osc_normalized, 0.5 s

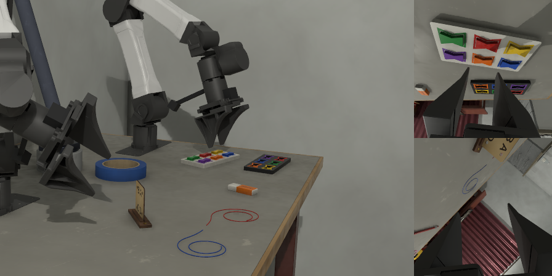R 298 -342 113, 77 44 -47, -10 80 59, 75. L 272 259 49, 36 -9 -93, 29 96 2, 42. Camera 855 -1272 405, -36 91 -21, 93 38 4

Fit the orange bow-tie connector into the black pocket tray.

[0.000, 0.000, 0.000, 0.000, 0.000, 0.000, -1.00, 0.005, -0.005, -0.041, -0.014, -0.047, -0.002, -0.12]
